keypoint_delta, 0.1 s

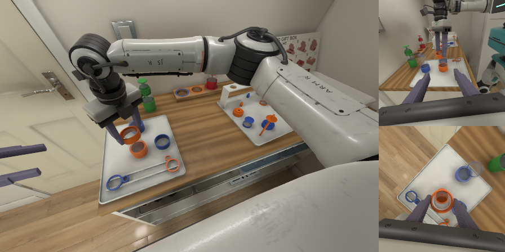R -208 347 271, -13 99 8, 57 1 82, 65. L -418 320 158, 83 32 45, 48 0 -88, 72. Base. Head -20 49. Camera 1341, 0 75 66, 100 0 0

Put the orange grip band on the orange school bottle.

R509506493487497516482496508 L500500500 B500500500
